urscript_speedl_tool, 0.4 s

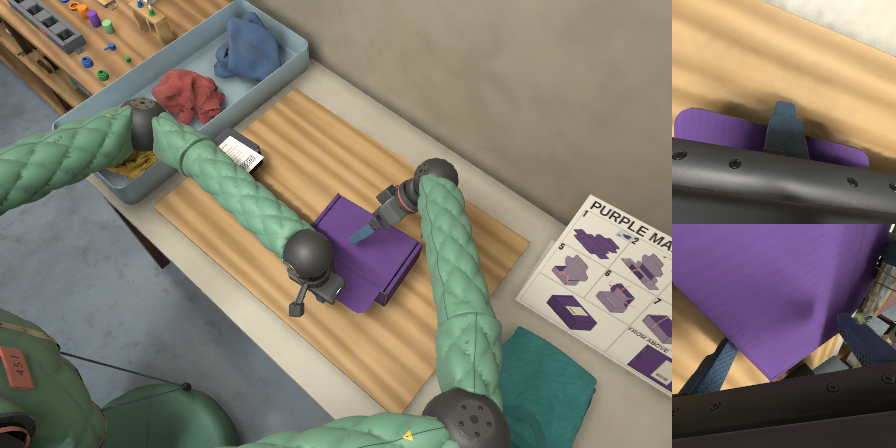R 57 1001 540, -62 78 -8, -50 -46 -73, 110. L -46 1040 389, 8 100 -2, -82 8 57, 0. Base. Camera 1108, -1 88 48, 100 1 0

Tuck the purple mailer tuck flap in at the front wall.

speedl(in_tool([-0.011, -0.006, -0.021, -0.36, 0.00, 0.18]), a=5) # right
rq_move(0) # right
speedl(in_tool([-0.024, -0.003, -0.018, 0.00, -0.50, 0.06]), a=5) # left
rq_move(255) # left
set_base([0.000, 0.000, 0.000])
